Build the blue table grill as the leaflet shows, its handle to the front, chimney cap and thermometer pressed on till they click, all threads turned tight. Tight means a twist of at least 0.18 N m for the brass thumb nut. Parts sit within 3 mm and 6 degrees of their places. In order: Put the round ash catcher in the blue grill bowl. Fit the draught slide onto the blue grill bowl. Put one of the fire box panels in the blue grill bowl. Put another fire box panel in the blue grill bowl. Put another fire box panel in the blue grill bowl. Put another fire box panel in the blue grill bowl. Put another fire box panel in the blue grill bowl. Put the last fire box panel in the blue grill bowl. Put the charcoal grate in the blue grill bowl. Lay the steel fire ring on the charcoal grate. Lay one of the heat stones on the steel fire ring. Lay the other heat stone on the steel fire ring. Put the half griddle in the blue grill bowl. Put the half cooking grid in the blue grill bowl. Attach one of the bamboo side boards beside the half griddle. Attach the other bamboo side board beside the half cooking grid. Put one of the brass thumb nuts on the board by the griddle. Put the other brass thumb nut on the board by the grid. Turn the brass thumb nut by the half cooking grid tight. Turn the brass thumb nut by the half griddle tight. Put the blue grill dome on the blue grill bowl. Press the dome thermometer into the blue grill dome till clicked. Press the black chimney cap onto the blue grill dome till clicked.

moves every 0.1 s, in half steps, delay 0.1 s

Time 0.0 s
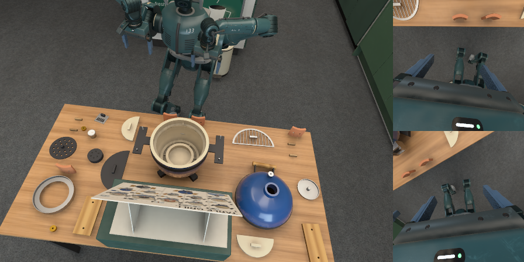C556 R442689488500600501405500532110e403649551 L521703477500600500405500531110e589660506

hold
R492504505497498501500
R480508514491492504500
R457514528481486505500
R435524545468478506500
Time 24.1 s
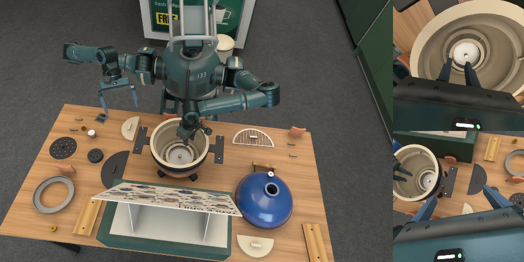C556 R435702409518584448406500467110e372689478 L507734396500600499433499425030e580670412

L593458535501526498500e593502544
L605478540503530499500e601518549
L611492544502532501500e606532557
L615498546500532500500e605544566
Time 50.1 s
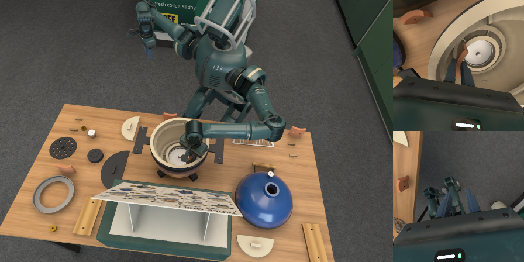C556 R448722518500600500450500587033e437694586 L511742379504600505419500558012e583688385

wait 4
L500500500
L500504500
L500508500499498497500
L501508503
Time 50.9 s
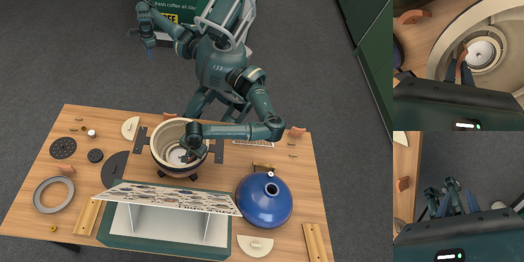C556 R448722518500600500450500587033e437694586 L511743379504600505419500558012e583689384

L499508502
L500508500501500498500
L500508500
L500508500
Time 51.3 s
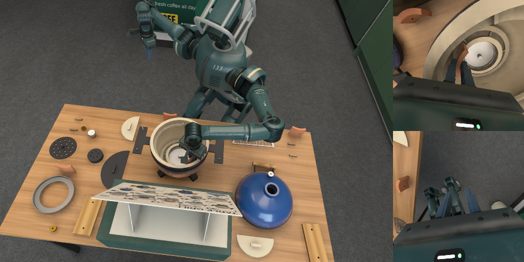C556 R448722518500600500450500587033e437694586 L511746379506600505418502557012e582689384

L500508500
L500510500
L499510502
L498508503
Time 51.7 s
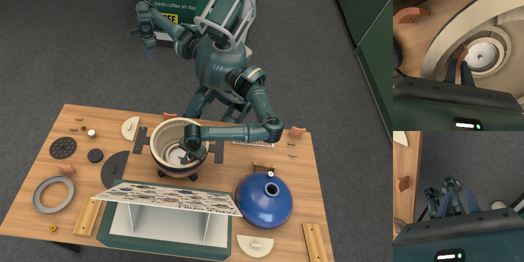C556 R448722518500600500450500587033e437694586 L511747379506600505418502557012e582690384

L496506502
L499506502
L500504500
L498504499500500500500
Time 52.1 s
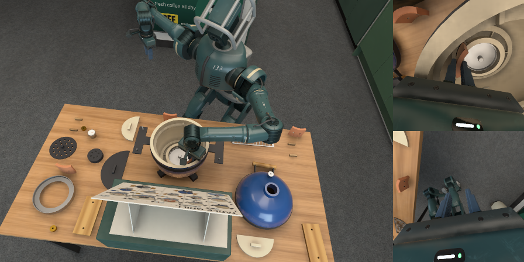C556 R448722518500600500450500587033e437694586 L511749379506600505418502557012e582691384

hold
L499502497
L500502500499500502500
L501504503495500504500
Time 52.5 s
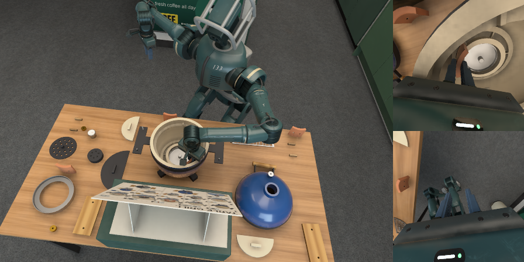C556 R448722518500600500450500587033e437694586 L511750379506600505418502557012e582691384

L502502504492500505500
L504500505492500505500
L502500504495500504500
L502500501
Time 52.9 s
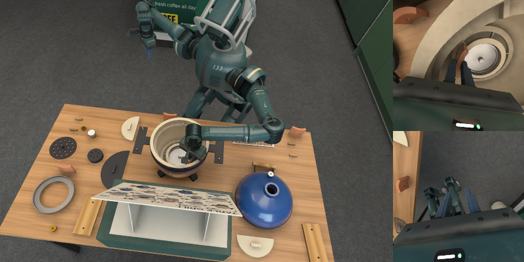C556 R448722518500600500450500587033e437694586 L511751380503600500418502557012e584691384

hold
hold
L500500500500500500512
hold
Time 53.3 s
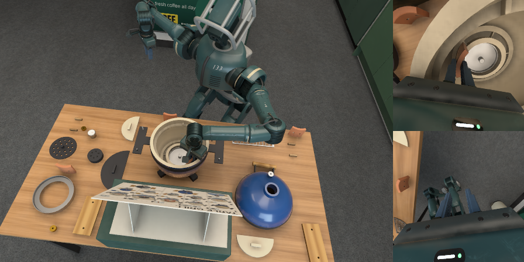C556 R448722518500600500450500587033e437694586 L511751380502600500418502557013e585691384

hold
hold
hold
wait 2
R506506487500504500500 L500492500
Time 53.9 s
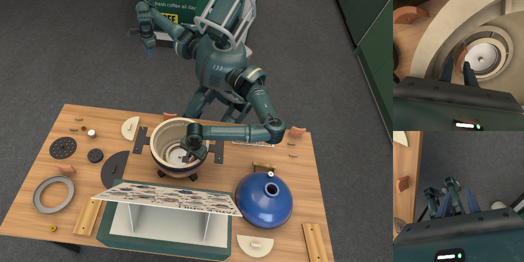C556 R448722518500600500450500587033e437694586 L511751380502600500418502557024e585691384

R512512472500508500500 L500484500
R523520451500514500500 L500470500
R533528429500518500500e486436442 L502456501
R541534413500522500500e485424421 L502440501e500472507
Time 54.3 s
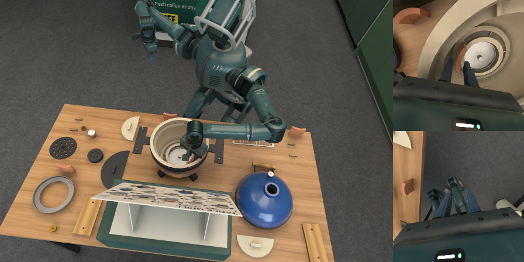C556 R452725509500600501457499590033e436689582 L511746380502600500418502557024e585690384

R542538406498526499500e486426403 L503432502e500468512
R546540401498528499500e490432389 L511424509
R544538403498526499500e499442382 L526428518500498500500
R546538401498526499500e503454378 L549446532
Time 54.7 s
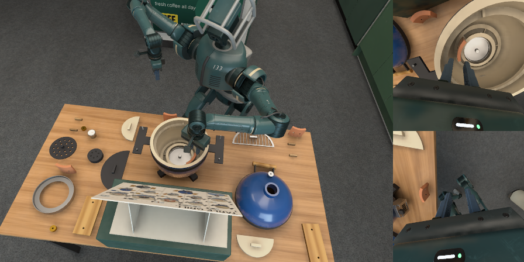C556 R462735486500600502478498597033e433670554 L514728382502600500418502557024e587683387

R547540402498526499500e510468375 L569466544500496500500
R548540401498526499500e519476376 L584480555500496500500
R544538403496526500500e526486383 L590492559500496500500
R540536410496524500500e529496394 L595496564502494501500
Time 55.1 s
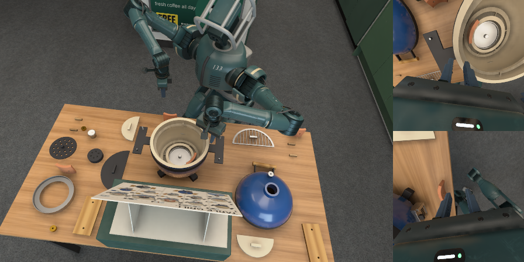C556 R471743467500600502495498600033e436665532 L529723392501600499416502555024e599684389

R536530421498520499500e530504408 L593498563502494501500
R526522441498516499500 L589498558502496501500
R517514461498510499500 L577498551502496501500
R507506481 L554498538
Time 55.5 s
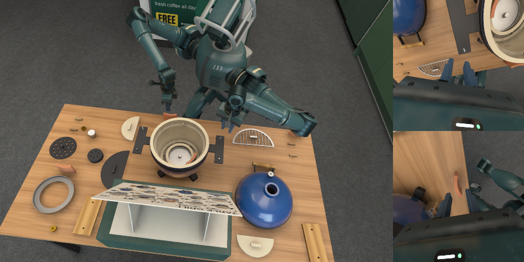C556 R478749452500600501509499600033e442665511 L550722406499600499414500551024e619694395

L535500523501498498500
L516500512
hold
L502500501
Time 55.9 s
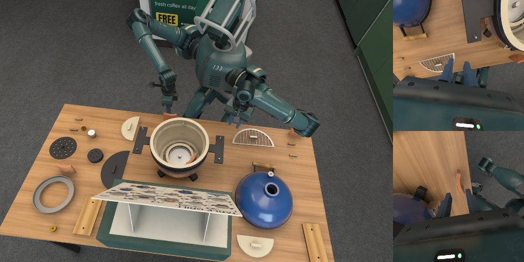C556 R479749451500600501509499600033e442666510 L555722409500600499414500551024e622697396

hold
L500500500
hold
R500502500
R500510500
R499520502500502500500
R501536503
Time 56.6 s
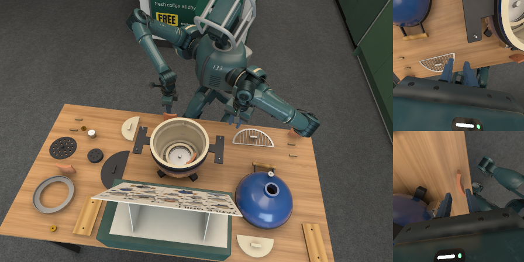C556 R478751451500600500510500600033e442666510 L555722410500600500414500551024e622697396

R499548502
R499548502499500502500
R499544502
R500532500
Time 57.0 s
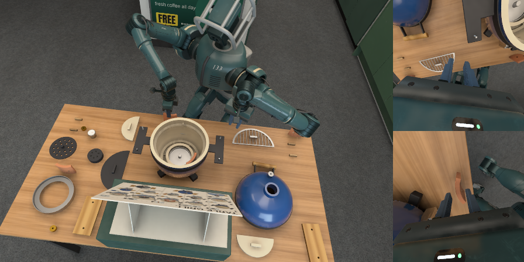C556 R478760451499600500510500599033e441669507 L555722409500600500414500551024e622697396

R500520500e502504492
R500508500e505496496
hold
hold
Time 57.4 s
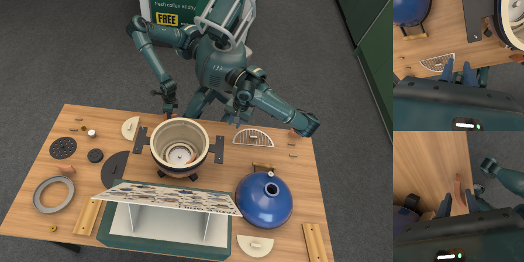C556 R478764451499600500510500599033e442671504 L555722410500600499414500551024e622697396

R500500500500500500467
hold
hold
hold
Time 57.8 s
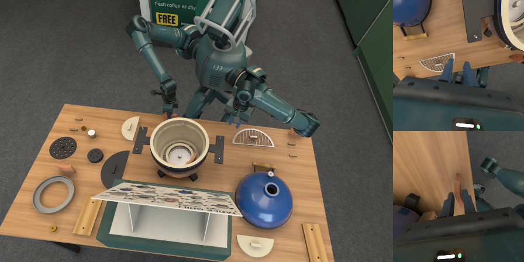C556 R478764451499600500510500599013e442671504 L555722410500600500414500551024e622697396

hold
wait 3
R500494500
R498488499
R498478499500502500500
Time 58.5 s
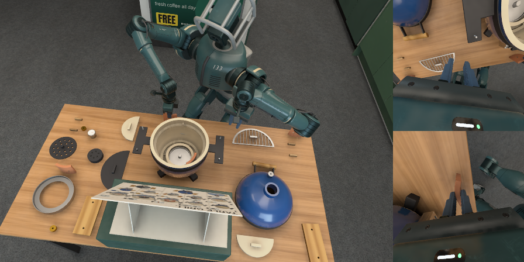C556 R478764451499600500510500599012e442670505 L555722409500600500414500551024e622697396

R497466498
R490450494500508500500
R479436488499516497500
R464420478499526497500
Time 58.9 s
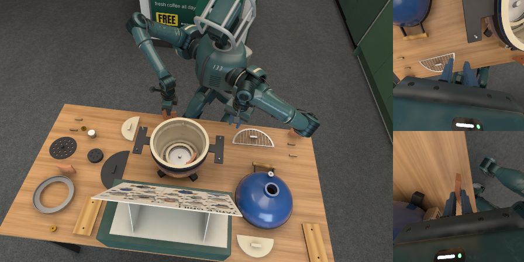C556 R477756451499600500513500599012e442668508 L555722410500600500414500551024e622697396

R452410471499532497500e504476528
R450406467499536497500e508476521
R446402465498540496500e512478514
R445402464498540496500e515480507
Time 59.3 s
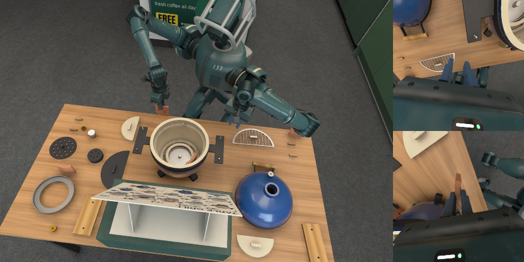C556 R466735444502600499540500592012e443662515 L555722410500600500414500551024e622697396

R446406465499538497500e515484498
R448408466499536497500e518486490
R454422472498532499500e519488488
R466442479498524499500e516492489
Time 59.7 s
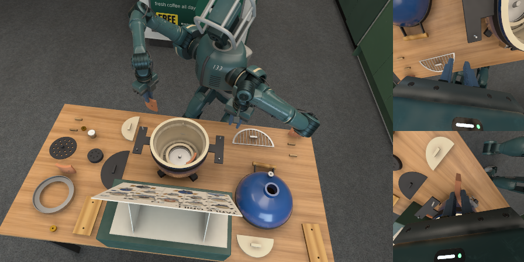C556 R456716437504600497562499579012e445660514 L555722410500600499414500551024e622697396

R480464486498516499500
R490484494
R498496499
hold
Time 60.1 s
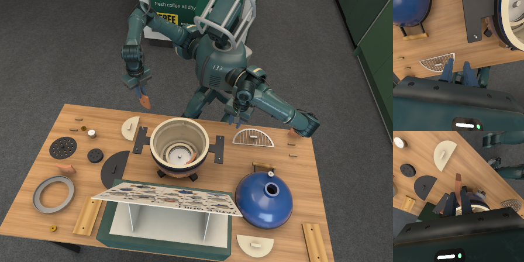C556 R450707434505600496572500570012e448658512 L555722409500600500414500551024e622697396

R500500500
hold
B502499506
B505497517
B508494530
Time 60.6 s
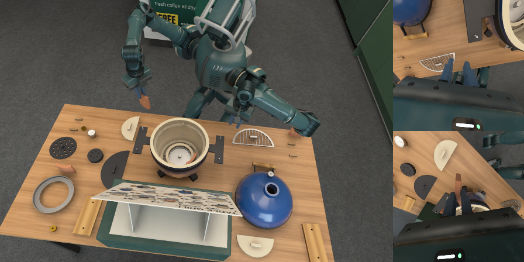C556 R451707433505600496571500571012e448658511 L556722410500600499413500550024e623697397

B511493541
B515491551
B518490560
B519489566
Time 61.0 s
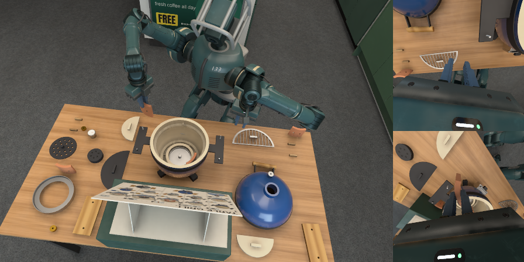C556 R455707419505600496560500580012e442658498 L563722410500600500407500537024e630697405

B520488571
B521487575
B522487575
B522488574
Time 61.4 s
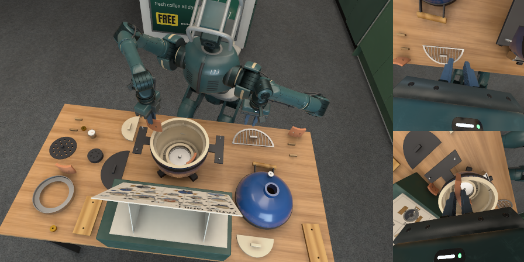C556 R467707398506600498541500591012e437658472 L574722413500600500401500516024e641697423

B520489570
B519489566
B517490559
B514491550
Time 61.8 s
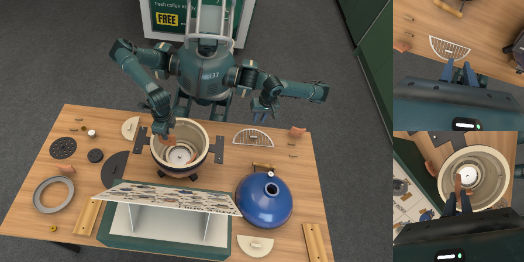C556 R483707380506600499521500598012e438659446 L584722418500600500400500495024e647697442

B511493540
B508495529
B505497517
hold
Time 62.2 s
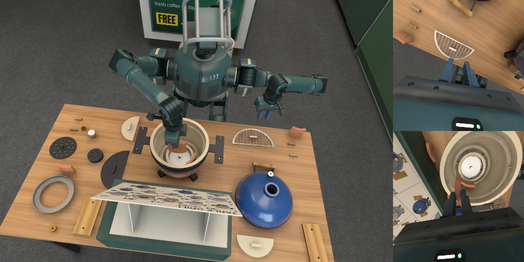C556 R492707372506600500510500600012e441658431 L589722421500600500401500483024e649697454

hold
hold
hold
hold
R500514500
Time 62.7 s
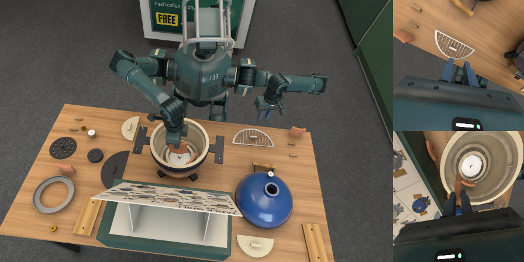C556 R493707372506600500509500600012e441658430 L589722421500600500401500483024e649697455

R499532497
R499560495
R498584496
R496598495
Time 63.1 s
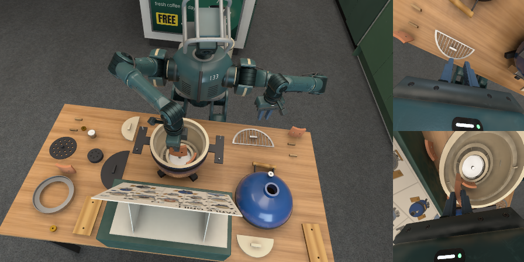C556 R493717372506600500509500600012e438662427 L589722421500600500401500483024e649697455

R499600495e492528481
R500590496e499524483
R501574498
R498548499
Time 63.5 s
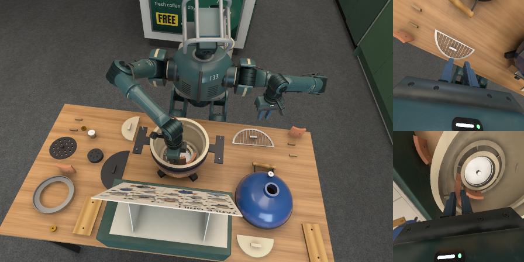C556 R492738371506600500509500600012e437669423 L589722421500600500401500483024e649697455

R498526499
R500510500
hold
hold
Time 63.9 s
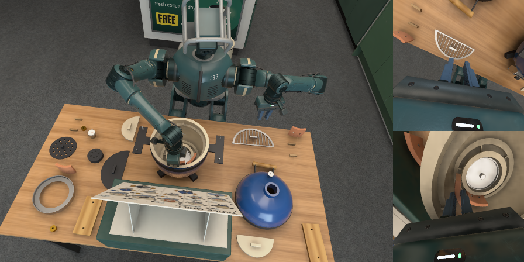C556 R492744371506600500509500600012e437670422 L589722421500600500401500483024e649697455

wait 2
R499500502
R499502502
R498504503
R499506506
R500508504
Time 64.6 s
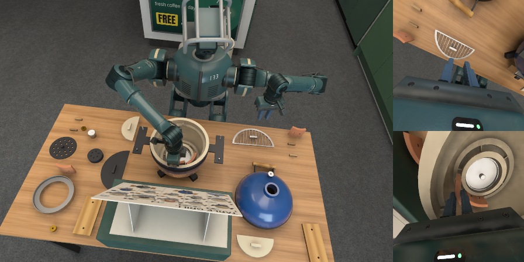C556 R492745371506600500509500600012e436670422 L589722421500600500401500483024e649697455

R499508502
R500508500
R500508500
R500508500
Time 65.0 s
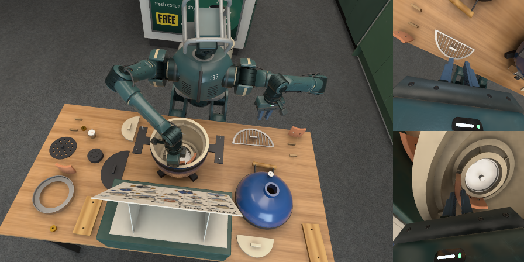C556 R492746372506600500509500600012e436671422 L589722421500600500401500483024e649697455

R501508503
R500508504
R500506504
R499504502
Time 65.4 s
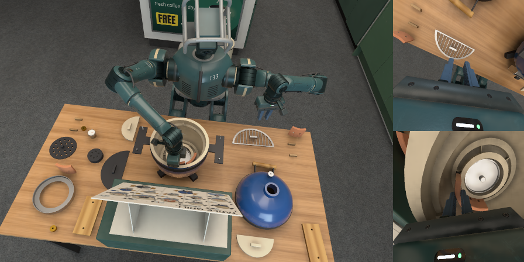C556 R492748372506600500509500600012e436671422 L589722421500600500401500483024e649697455

R497504501
hold
R498504499
R500504500501500503500
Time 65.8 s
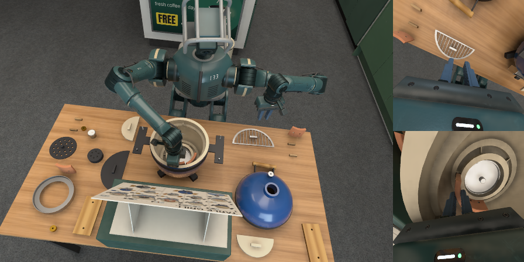C556 R492749372506600500509500600012e436672422 L589722421500600500401500483024e649697455

R503502499501500505500
R505502499499500509500
R505502499501500510500
R505500499500500507500
